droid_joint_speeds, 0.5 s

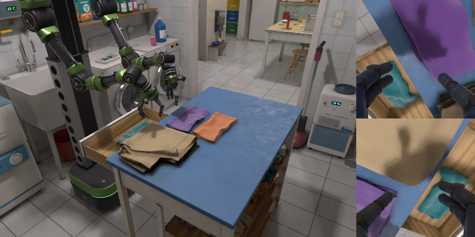R joints -9 28 82 16 -73 156, 675 -101 978, 0 1 -100, -84 -55 -1, 73, tips 0 -45 146, 12 44 147, -12 44 147. L joints -9 28 83 15 -73 156, 675 92 981, 1 1 -100, 84 -54 0, 73, tips 0 45 146, 12 -44 147, -12 -44 147. Torso joints 690. Base. Camera 1476 -973 1638, -51 70 -51, 82 57 -3

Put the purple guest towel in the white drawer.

[0.01, -0.03, 0.07, 0.01, -0.03, 0.00, 0.42, 0.000, 0.000, 0.000, 0.000, 0.000, 0.000, 0.000, 0.000, 0.000, -0.02, -0.02, 0.06, -0.02, -0.03, 0.02, 0.42, 0.000, 0.000, 0.000, 0.000, 0.000, 0.000, 0.000, 0.000, 0.000, 0.000, 0.180, 0.170, -0.002]
